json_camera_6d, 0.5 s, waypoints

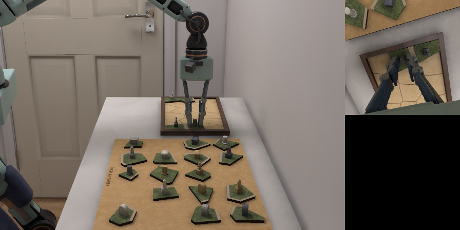R 68 9 1402, -1 97 25, -100 -1 -1, 20. Base. Camera 553, 1 -93 -36
{"arm": {"position": [0.068, 0.009, 1.402], "rotation": [0.011, 0.254, -0.967, -1.000, -0.006, -0.013], "gripper": 0.020}, "base": [0.000, 0.000, 0.000]}

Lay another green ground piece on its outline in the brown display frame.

{"arm": {"position": [0.063, -0.032, 1.378], "rotation": [0.020, 0.254, -0.967, -1.000, -0.003, -0.021], "gripper": 0.020}, "base": [0.000, 0.000, 0.000]}
